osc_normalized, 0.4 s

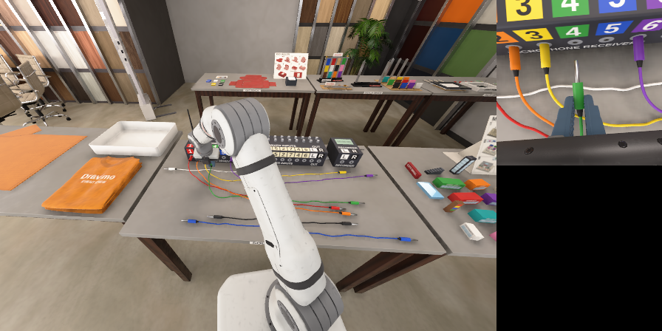R 657 245 918, 32 -6 -94, -18 -98 0, 12. Base. Camera 6 139 1490, 73 -10 -68, -13 -99 0

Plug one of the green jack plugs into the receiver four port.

[0.077, -0.020, -0.098, -0.006, 0.002, -0.013, 0.99, 0.000, 0.000, 0.000]
